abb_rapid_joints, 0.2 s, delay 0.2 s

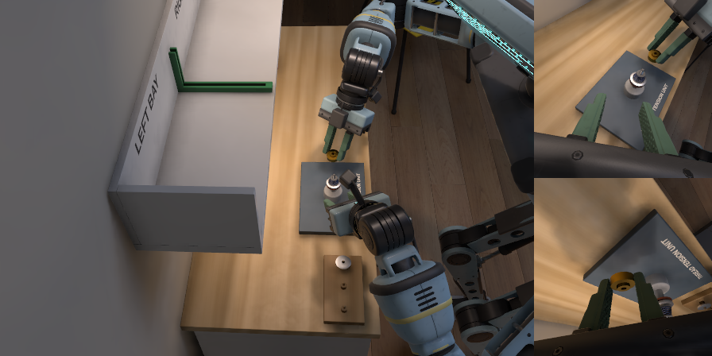R joints 111 47 -75 123 -103 75 -158, 487 -122 67, 26 34 -90, -79 61 0, 28. L joints 82 38 -41 124 -105 71 -4, 489 61 123, 28 -74 -62, -94 -34 -1, 42. Torso joints 320. Base. Camera 582 700 1020, 5 -62 -78, -100 -1 -6
T_ROB_R: MoveAbsJ [110.6,47.4,-75.3,123.1,-103.4,75.3,-157.7], vmax, fine, tool0;
T_ROB_R: g_MoveTo 28.3;
T_ROB_L: MoveAbsJ [82.3,38.4,-40.7,123.7,-104.7,71.1,-3.8], vmax, fine, tool0;
T_ROB_L: g_MoveTo 42.2;
Set_torso [319.7];
Set_base [0.0,0.0,0.0];

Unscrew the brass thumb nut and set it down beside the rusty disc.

T_ROB_R: MoveAbsJ [117.2,37.4,-78.5,114.4,-94.2,91.8,-156.3], vmax, fine, tool0;
T_ROB_R: g_MoveTo 0.0;
